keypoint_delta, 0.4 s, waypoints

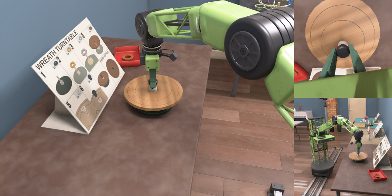R 4 607 904, 0 100 -1, -1 -1 -100, 34. Base. Camera 702, -2 60 80, 100 3 0

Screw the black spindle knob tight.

R500500500511500461487500538 B500500500
